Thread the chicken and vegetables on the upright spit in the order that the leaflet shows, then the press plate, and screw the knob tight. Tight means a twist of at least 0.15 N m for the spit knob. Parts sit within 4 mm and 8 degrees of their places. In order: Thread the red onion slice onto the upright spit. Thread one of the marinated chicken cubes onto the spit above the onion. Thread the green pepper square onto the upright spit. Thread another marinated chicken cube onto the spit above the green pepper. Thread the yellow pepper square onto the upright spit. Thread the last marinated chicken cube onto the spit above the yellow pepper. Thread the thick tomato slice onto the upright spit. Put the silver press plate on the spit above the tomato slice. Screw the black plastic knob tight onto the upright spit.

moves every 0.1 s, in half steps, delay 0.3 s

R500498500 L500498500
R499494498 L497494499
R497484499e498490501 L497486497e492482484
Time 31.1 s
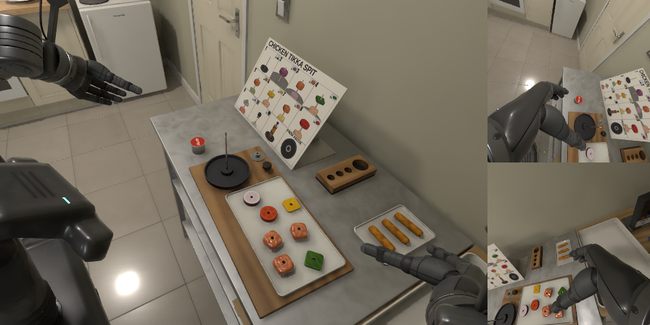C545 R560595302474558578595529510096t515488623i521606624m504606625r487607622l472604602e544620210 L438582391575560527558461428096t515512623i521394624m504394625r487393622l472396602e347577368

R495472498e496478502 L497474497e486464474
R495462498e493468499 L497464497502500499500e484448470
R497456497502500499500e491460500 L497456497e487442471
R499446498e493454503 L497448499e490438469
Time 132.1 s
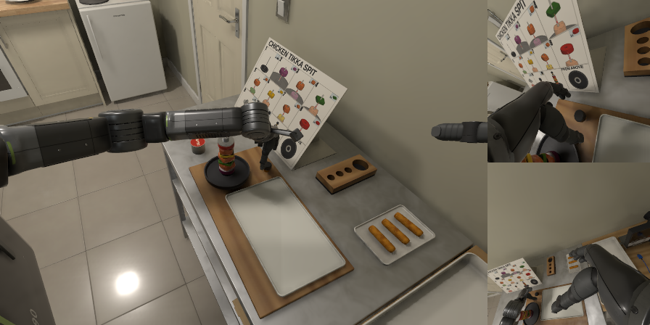C545 R561543302474557578595529511096t515488623i521606624m504606625r487607622l472604602e538567210 L521651412499600500464500407074t515497625i523411626m506405625r490460565l479461559e432604380

L496522502t500497500i500505500m500505500
L497510499t500498500m500504500
L497502499
Lt500501500i500501500m501500500
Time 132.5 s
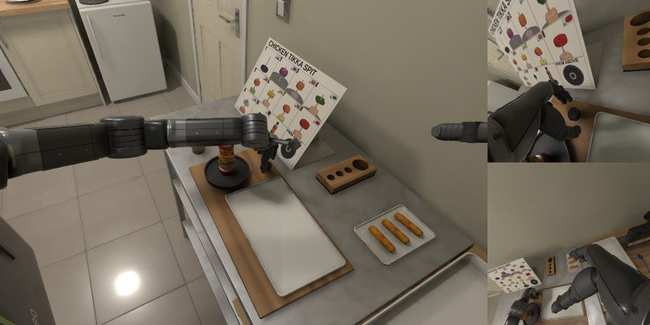C545 R561543302474557578595529511096t515488623i521606624m504606625r487607622l472604602e538567210 L521658412500600500464500407052t515487625i523420626m506420625r490460565l479461559e432606378

Lt500496499i500503499m500503499
Lt500498500i500503500m500502500
Lt500492500i500508500m500508500
Lt500489500i500511500m500511500
Lt500488500i500512500m500512500
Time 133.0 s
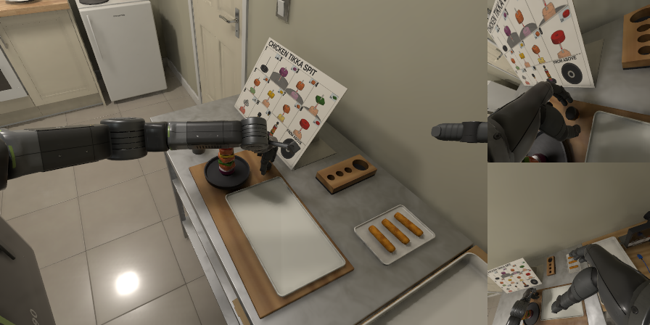C545 R561543302474557578595529511096t515488623i521606624m504606625r487607622l472604602e538567210 L521659412500600500464501407046t515484624i523424625m506423625r490460565l479461559e432607378

Lt500489500i500505500m500510500
Lt500502500i500500499m500505500
Lt500497499i500503499m500501499
Lt501491497i499506498m500502498r500499498l500500498
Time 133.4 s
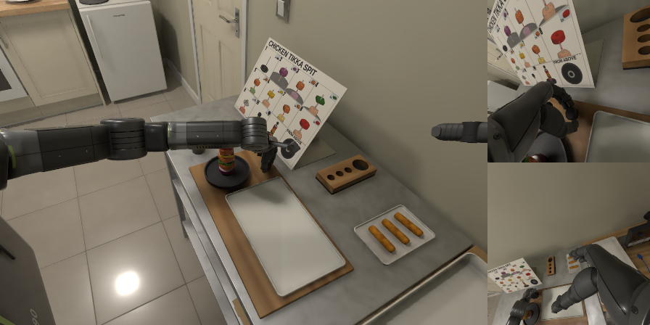C545 R561543302474557578595529511096t515488623i521606624m504606625r487607622l472604602e538567210 L521659412500600500464501407025t515475625i524435626m506434625r490460565l479461559e432607378

Lm500501499r500500497l501500497
Lt501490498i499505499m500503499
Lt501490498i499506499r500500497l501499497
Lm500504499r500500497
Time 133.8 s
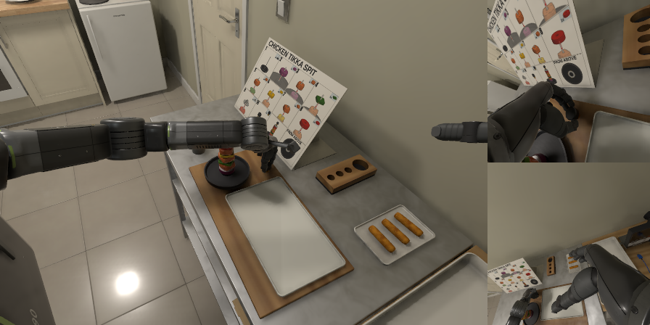C545 R561543302474557578595529511096t515488623i521606624m504606625r487607622l472604602e538567210 L521659412500600500464501407024t515474624i524436625m506435625r490460564l479461558e432607378

Ll500500498
Lt501489497i499507498m500504498r500500497l500500498
L496496502l500500498
L496480500r500499497l500499498
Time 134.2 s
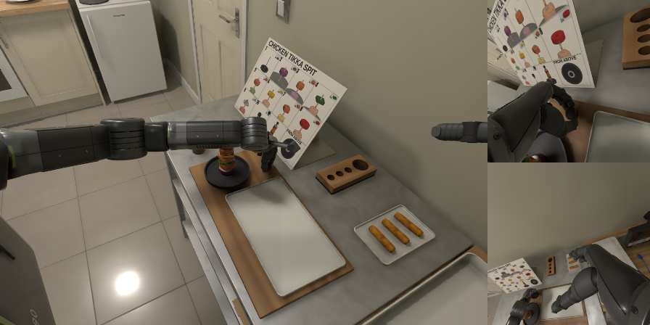C545 R561543302474557578595529511096t515488623i521606624m504606625r487607622l472604602e538567210 L521659412500600500464501407024t515474624i524435626m506435625r490460561l479460555e432607378

L495458498500498500500t501488497l500499498
L489434490500492500500i499507498e496476515
L479416479500486500500t502488497m499505498r499499499l500499499e491472519
L466408465500478500500t502487497i499508498l500499499e493474519
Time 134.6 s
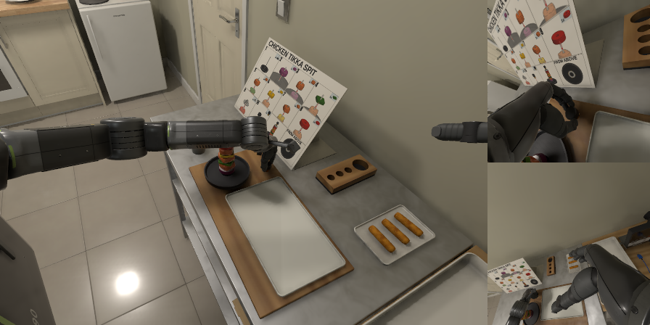C545 R561543302474557578595529511096t515488623i521606624m504606625r487607622l472604602e538567210 L521657412500600500464501407024t515474624i524436625m507435625r490460558l479459553e432605379

L455408459498470501500t502486497r499498499
L447408467498466501500
L444406484498464501500
L441408505498464501500
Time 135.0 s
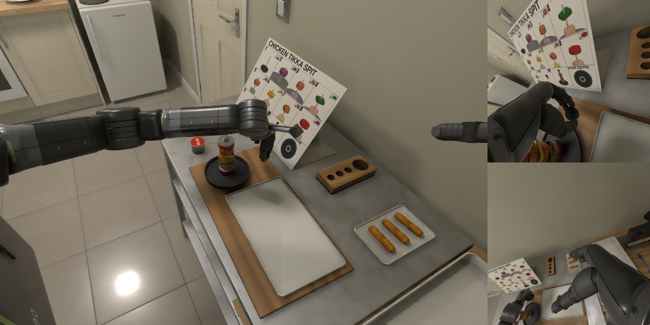C545 R561543302474557578595529511096t515488623i521606624m504606625r487607622l472604602e538567210 L516640406501600501476501403023t515474624i524436625m506436624r490459556l478458551e430600383

L439410520499466503500e492454521
L431430523499472503500e468426539
L424448518500476500500e448410549
L432476510500484500500e447434538
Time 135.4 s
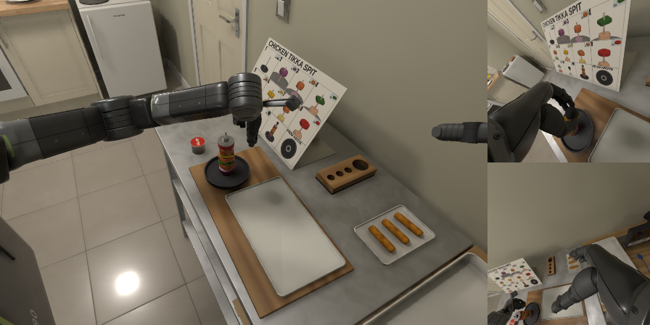C545 R561543302474557578595529511096t515488623i521606624m504606625r487607622l472604602e538567210 L505621404501600500501500400023t515473624i524435626m506436625r490457556l478458551e428594386

L447498500e457474522
L472508497e478488510
L491510500e491492504
L498506501i499509497e496492502
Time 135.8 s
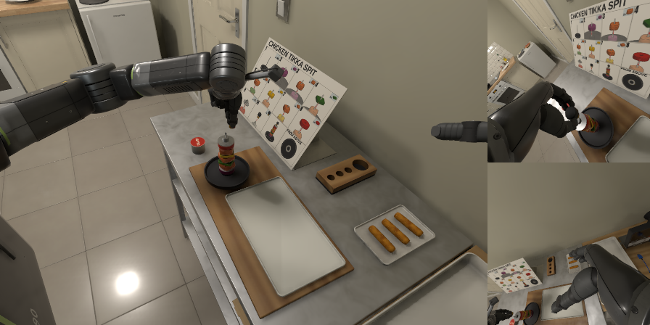C545 R560543302474558578595529511096t515488623i521606624m504606625r487607622l472604602e538567210 L490613407501600501516501401023t515473624i524435626m506436625r490457556l478458551e417581394

L497504499e496492502
Le503490501
hold
hold
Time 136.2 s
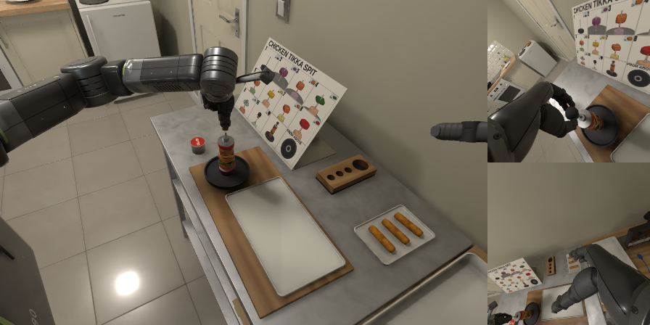C545 R561543302474558578595529511096t515488623i521606624m504606625r487607622l472604602e538567210 L489614407501600501516500401023t515473624i524436625m506436624r490457556l478458551e416580395

hold
L498504501
L499510503e498496501
L496512502e496492502
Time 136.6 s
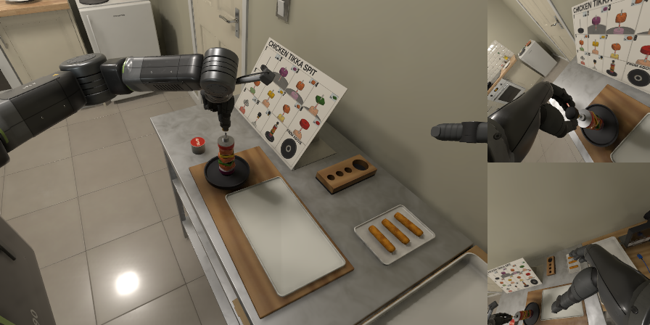C545 R561543302474558578595529511096t515488623i521606624m504606625r487607622l472604602e538567210 L489614407500600501516501401023t515473624i524436625m506436624r490457556l478458551e416579395

L496510502e496490502
L497510499e496492502
L497508499e498494501
Le498496501
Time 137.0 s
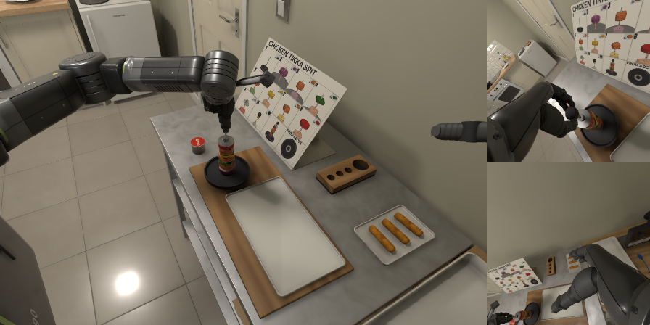C545 R561543302474558578595529511096t515488623i521606624m504606625r487607622l472604602e538567210 L489617407500600501516500401023t515474624i524436625m506436624r490457556l478458551e415578396

hold
hold
hold
L496502500t503487497i498509497m501504499
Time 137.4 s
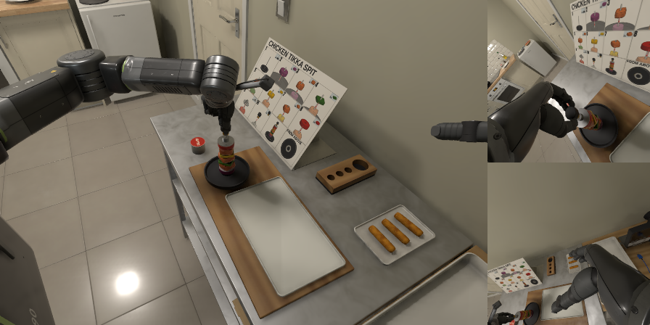C545 R561543302474558578595529511096t515488623i521606624m504606625r487607622l472604602e538567210 L489618407501600501516500401023t515474624i524436625m506436624r490457556l478458551e415577396

L496506500
L498510501t502488497m500503499
L498508501500504500500
L497504499500530500500
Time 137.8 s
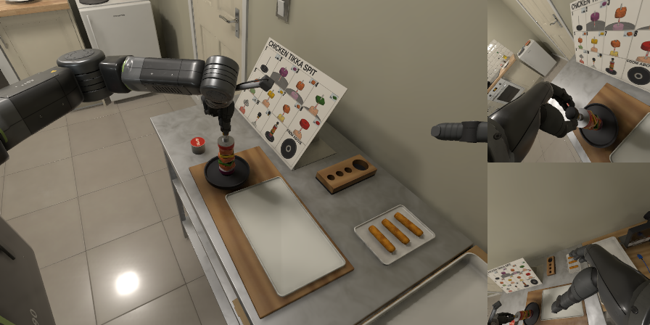C545 R561543302474558578595529511096t515488623i521606624m504606625r487607622l472604602e538567210 L489619407500600500516500401023t515474624i524436625m507436625r490457556l478458551e415577396

L498500501500558500500t502489497i499508498
L498500501500580500500
L497500499500594500500m500502500e415496517
L497500499500602500500
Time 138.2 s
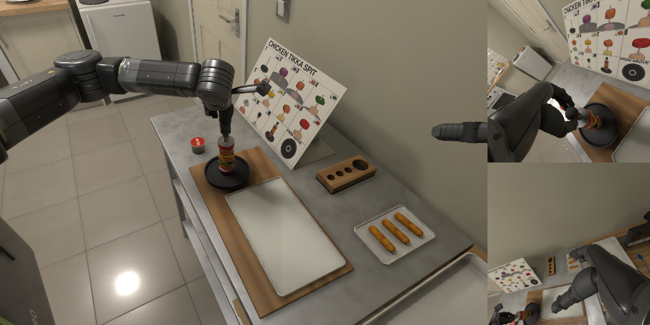C545 R561543302474557578595529511096t515488623i521606624m504606625r487607622l472604602e538567210 L489620407500600501495501400023t515474624i524436625m506436625r490457556l478458551e410578397

L497500499498602501500
L497500499498600501500
L497500499499596498500e453490502
L496500500499592498500
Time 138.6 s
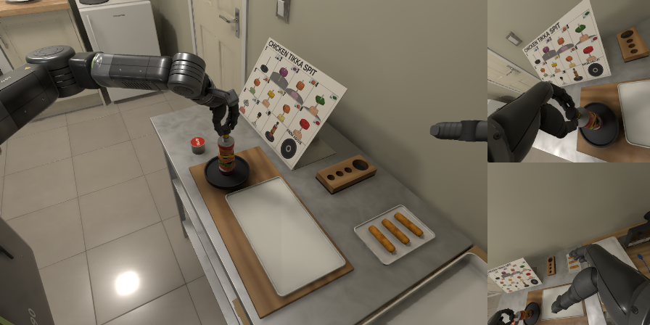C545 R560543302474558578595529511096t515488623i521606624m504606625r487607622l472604602e538567210 L489620407499600500430500429023t516474624i524436625m506436625r490457556l478458551e393577400

L496500500499588498500
L496500500498586501500
L496500500498588501500
L496502500498590501500t500490498
